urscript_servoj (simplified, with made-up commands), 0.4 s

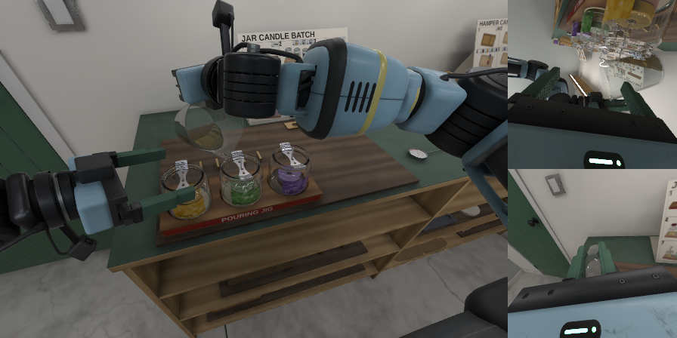R joints 127 29 -85 106 25 -60 76, 660 -24 263, 92 33 -21, 34 -94 0, 22. L joints 127 54 -100 127 -111 9 22, 488 38 173, 36 -90 -25, 93 37 0, 108. Torso joints 363. Base. Head -16 42. Camera 210 -23 410, 71 -20 -68, -28 -96 0
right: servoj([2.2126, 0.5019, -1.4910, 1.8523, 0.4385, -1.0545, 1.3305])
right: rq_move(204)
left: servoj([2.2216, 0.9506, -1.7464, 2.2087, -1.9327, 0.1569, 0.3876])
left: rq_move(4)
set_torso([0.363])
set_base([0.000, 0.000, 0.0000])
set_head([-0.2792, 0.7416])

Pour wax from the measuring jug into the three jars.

right: servoj([2.2306, 0.4784, -1.4922, 1.7972, 0.5346, -1.0443, 1.2785])
right: rq_move(254)
left: servoj([2.2208, 0.9512, -1.7450, 2.2099, -1.9343, 0.1579, 0.3888])
set_head([-0.2763, 0.7402])
